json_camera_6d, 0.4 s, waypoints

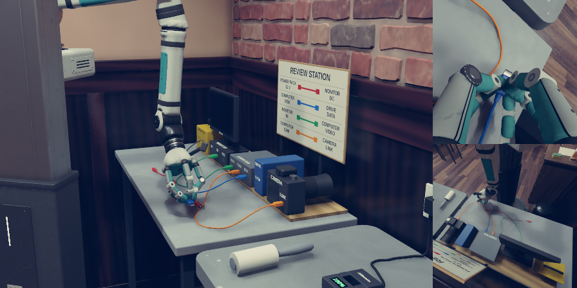R -79 153 1390, 27 88 -39, -96 24 -11, 8, tips 0 -11 140, 6 -2 138, 6 9 140, -3 14 142, -13 -11 142. Base. Camera 550, -1 -97 -24
{"arm": {"position": [-0.079, 0.153, 1.390], "rotation": [0.001, -0.405, -0.914, -0.963, 0.245, -0.109], "gripper": 0.008, "thumb": [0.000, -0.011, 0.140], "index": [0.006, -0.002, 0.138], "middle": [0.006, 0.009, 0.140], "ring": [-0.003, 0.014, 0.142], "little": [-0.013, -0.011, 0.142]}, "base": [0.000, 0.000, 0.000]}

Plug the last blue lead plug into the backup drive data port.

{"arm": {"position": [-0.041, 0.137, 1.425], "rotation": [0.222, -0.418, -0.881, -0.871, 0.321, -0.372], "gripper": 0.000, "thumb": [0.000, -0.007, 0.137], "index": [0.000, 0.000, 0.133], "middle": [0.000, 0.000, 0.133], "ring": [0.001, -0.002, 0.132], "little": [-0.001, 0.002, 0.133]}, "base": [0.000, 0.000, 0.000]}
